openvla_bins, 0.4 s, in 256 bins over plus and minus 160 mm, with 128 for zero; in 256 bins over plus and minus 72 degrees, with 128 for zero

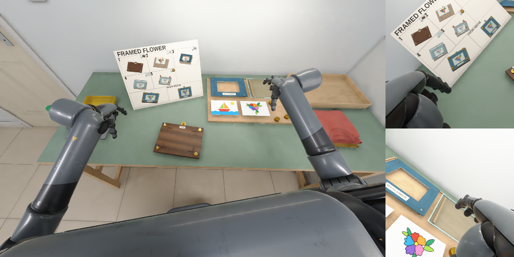R 374 -154 714, 1 50 87, 9 -86 50, 96, tips 17 -37 107, 32 130 106, 6 131 107, -21 131 104. L -315 -22 620, 0 55 84, -1 84 -55, 71, tips 17 13 122, 29 -105 124, 6 -44 75, -13 -40 67. Base. Head -9 57. Camera 1410, 0 -54 -84

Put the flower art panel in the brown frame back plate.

129 129 127 128 128 128 255 128 128 128 128 128 128 128 128 128 128 128 128 129 128 128 128 128 128 188 128 128 128 128 128 128 128 128 128 128 128 128 130 128 134 128 128
